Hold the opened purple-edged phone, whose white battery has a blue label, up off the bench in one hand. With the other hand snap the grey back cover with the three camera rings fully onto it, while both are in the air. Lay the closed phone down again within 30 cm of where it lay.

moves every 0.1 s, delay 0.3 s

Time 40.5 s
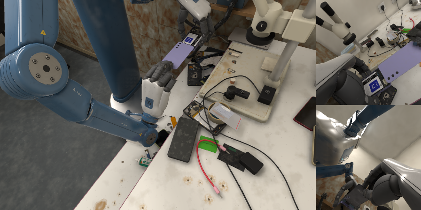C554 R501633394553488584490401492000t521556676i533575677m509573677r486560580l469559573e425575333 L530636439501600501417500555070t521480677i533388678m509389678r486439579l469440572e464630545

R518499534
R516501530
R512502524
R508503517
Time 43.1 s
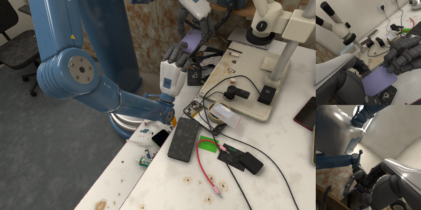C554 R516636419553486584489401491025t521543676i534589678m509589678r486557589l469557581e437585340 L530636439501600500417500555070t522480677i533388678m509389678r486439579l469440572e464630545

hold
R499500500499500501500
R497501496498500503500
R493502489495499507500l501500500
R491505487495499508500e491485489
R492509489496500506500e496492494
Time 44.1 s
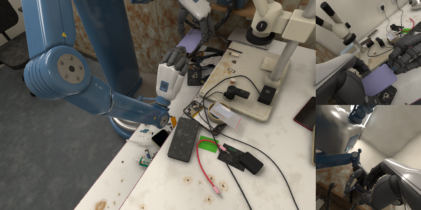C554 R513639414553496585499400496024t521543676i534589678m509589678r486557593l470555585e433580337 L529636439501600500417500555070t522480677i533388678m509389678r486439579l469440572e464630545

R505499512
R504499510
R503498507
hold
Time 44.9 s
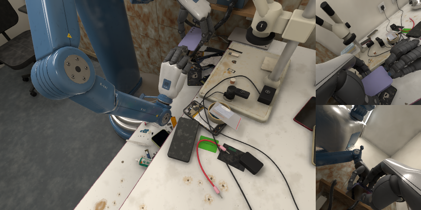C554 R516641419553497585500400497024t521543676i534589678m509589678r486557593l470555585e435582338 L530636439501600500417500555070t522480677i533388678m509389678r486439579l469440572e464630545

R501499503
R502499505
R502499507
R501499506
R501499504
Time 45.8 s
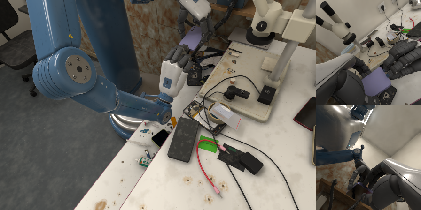C554 R517641421553497585500400497024t521543676i534589678m509589678r486557593l470555584e436583339 L530636439501600500417500555070t521480677i533389678m509390678r486439579l469440572e464630545

R498497499
R499493499
R501489502
R506489510
R510493519e511501503
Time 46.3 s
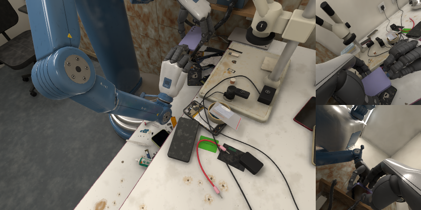C554 R516641420553497585500400497024t521543676i534589678m509589678r486557593l470555584e436583339 L530636439501600500417500555070t521480677i533389678m509390678r486439579l469440572e464630545

R513497526
R513498526
R511498523
R508498517
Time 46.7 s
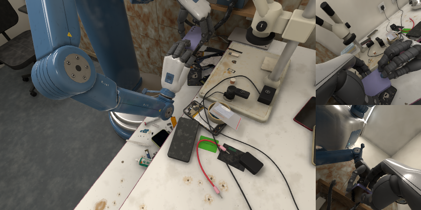C554 R520638425553497585500400497024t521543676i534589678m509589678r486557593l470555584e437581338 L530636439501600500416500555070t521480677i533389678m509390678r486439579l469440572e464630545

R504499510
hold
hold
hold
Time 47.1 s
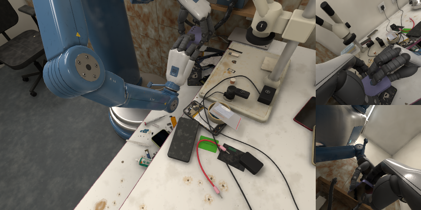C554 R524637433553497585500400497024t521543676i534589678m509589678r486557593l470555585e441584341 L530636440501600500417500555070t521480677i533389678m509390678r486439579l469440572e464630545

Ri500497499m500499500
Rt500504500i500494499m500496500
Ri500494500
Rm500496500
Rt500503500i500496500m500496500
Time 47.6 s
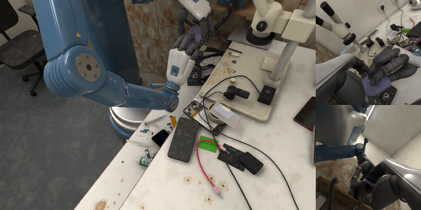C554 R525637433553497585500400497024t521543676i534589678m509589678r486557593l470555584e441584341 L530636439501600500417500555070t521480677i533389678m509390678r486439579l469440572e464630545

Rt500503501i500495500m500496501
Rt500503500i500495500m500495500
Rt500504500i500495500m500495500
Rt500505500i500499500m500494500
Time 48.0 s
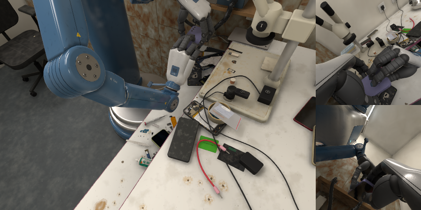C554 R525637433553497585500400497014t521548676i534583678m509584678r486557593l470555585e441584341 L530636439501600500417500555070t521480677i533389678m509390678r486439579l469440572e464630545

Rt499500500m500495500
Rt500504499i499496499m500498499
Rt501517494i498489496m499493495r500500497l500500498
Rt503532487i496483494m498487492r500500496l501500496
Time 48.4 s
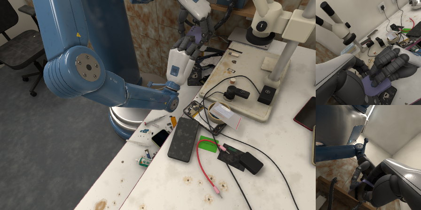C554 R525637433553497585500400497006t522551677i534578679m509578678r486557593l470555585e441584341 L530636439501600501417500555070t521480677i533389678m509389678r486439579l469440572e464630545

Rt505542481i495479491m498481489r500500496
Rt505540481r500500496l501501496
Rt505540481i496478490m499481489r500500496l501501496
Rr500501496
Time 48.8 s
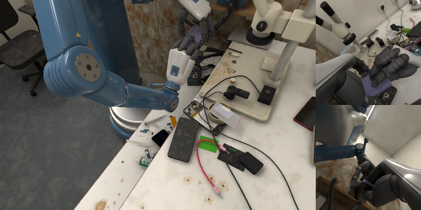C554 R525637433553497585500400497002t521553676i533577678m508577677r486557590l470556582e441584341 L530636439501600500417501555070t521480677i534389678m509389678r486439579l469440572e464630545

Rr500501496l500501497 Lt503467494m500516496
Rm497481490r499501496l500501497
Rt503538483i493480491m497482490r499501496l500501497
Rt502531487i493484493m497486493r499501496l500501497 L500498501
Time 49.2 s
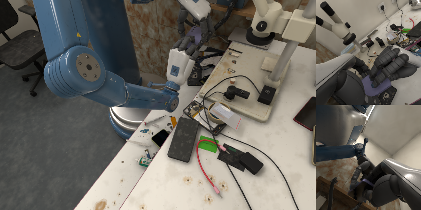C554 R525637433553497585500400497002t523553676i536576678m511577677r486558585l471557577e441584341 L530636439501600500417501555070t521481677i534390678m509390678r486439579l469440572e464630545

Rt501524491i494487495m497489495l500501497
Rt501517494i496490496m497492496r500502497
R499499500t501511496i498492497m499494497l500501498
R498499499t501509498i498493498m499495498r500502499l500501499
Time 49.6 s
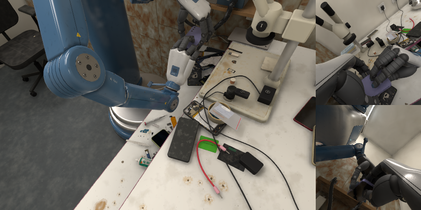C554 R525637433553497585500400497002t523553676i536577678m511577677r486558581l470558574e441584341 L530636439501600500417501555070t521481677i534390678m509390678r486439579l469440572e464630545

R497499497t501508498i499494498m499496498r499502500l500501500
R497499496t501507498i499495498m499497498
R497499497t501506498i499495498m500497498r500500501l501499501
R498500498m500497499r500499502l501499502
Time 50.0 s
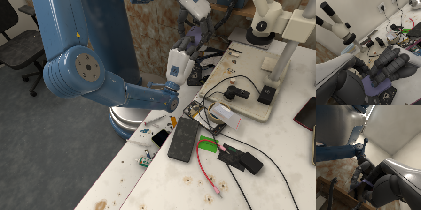C554 R524637432553497585500400497004t522552676i534577678m509577678r486560579l469560571e441584341 L530636439501600500417501555070t522481677i534390678m509390678r486439579l469440572e464630545

Rt501506499i499496499m500498500r500499502l501499502
Rt501505499r500499503l501499503
Rm500498499
Rt500506498m500497498r500499503l501499502
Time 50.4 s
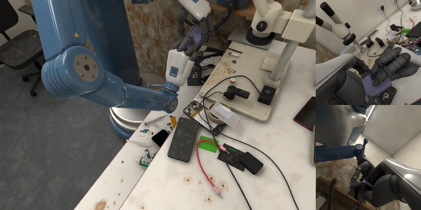C554 R524637431553497585500400497005t522551677i534577678m509578678r486561580l469559572e440584340 L529636439501600500417501555070t524481677i534389678m509390678r486439579l469440572e464630545

R499499500t501514496i498491497m500493497l501499502
Rt502524491i497486494m499489494r500500501l501500501 Lt499466494m499515496
Rt503531488i496483493m499485493r500501498l500501499
Rm498486492r500501497l500501497
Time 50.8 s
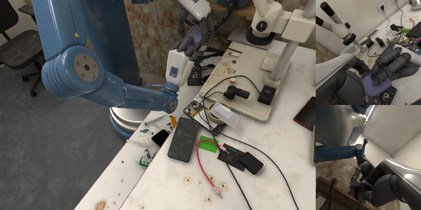C554 R524637431553497585500400497005t522551677i534578679m509578678r486559583l469558575e440584340 L529636439501600500417501555070t524481677i534389678m509390678r486439579l469440572e464630545

Rt503531488i496483493m498485493r500501496l500501497
hold
Rr499501498l500501499 Lt499470495i499514498m499514497
Lt499486499i499507500m500506499
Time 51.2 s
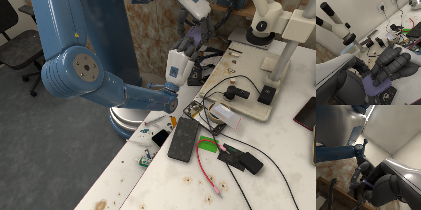C554 R524637431553497585500400497003t522553676i534577678m509577678r486560583l469558575e440584340 L529636439501600500417501555070t523481677i534389678m509390678r486439579l469440572e464630545

Lt500501500i500499500m501500500
Lm500499500
Li500499500
Lt499500500m499499500
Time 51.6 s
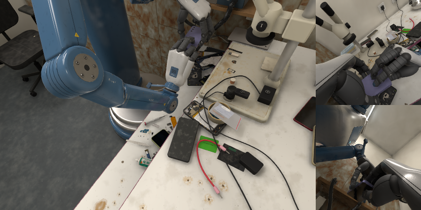C554 R524637431553497585500400497002t521553676i534577678m508577678r485561580l468559573e440584340 L529636439501600500416501555071t523481677i534389679m509390678r486439579l469440572e464630545

Lt500501500i500498500m500498500
Lt499504500i500495500m500494500r500501502l500501502
Lt499507499i500492499m500491499r500504504
Lt498508500i500490500m500490500r500501507l501503507
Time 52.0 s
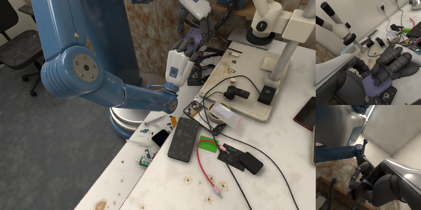C554 R523637431553497585500400497002t521553676i534577678m508577678r485561580l468559573e440584340 L530636439501600500416501555075t523484677i534387679m509388678r486439579l469440572e464630545

Lt499506500m500492500r500501505l502504506
Li500496500r500500509l501502507
Ll501501505
Lt500499500r500501506l500499504
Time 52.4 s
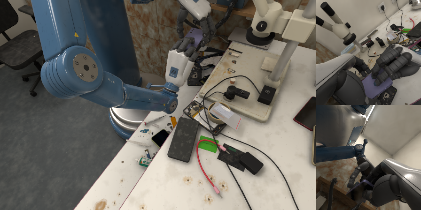C554 R523637431553498585500400497002t521553676i534576678m508577678r485561580l468559573e440584340 L530636439501600500417500555093t522491677i534377678m509378678r486442585l469443577e464630545

Lr500500503l500500503
hold
hold
R499500501
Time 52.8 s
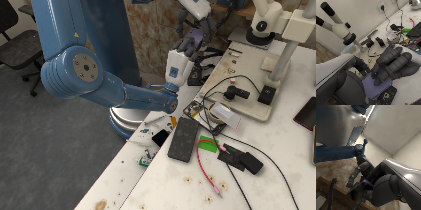C554 R523637431553498585500400497002t521553676i534576678m508577678r485561580l468559573e440584340 L530636439501600501417500555097t522493677i534375678m509375678r486443593l470444583e464630545

R499501501499500501500
R498507500498500501500e503499500
R497512498496501502500
R491517496496504502500
R483516494496508502500
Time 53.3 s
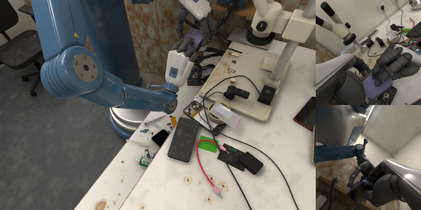C554 R523638431553499585501400498002t521553676i534576678m508577678r485561580l468559573e440584340 L530636439501600501417500555096t522492677i534375678m509375678r486443594l469445585e464630545

R475515491496513501500
R470513489497517500500
R468515490499519500500e460507501
R469517491500520500500e464511506
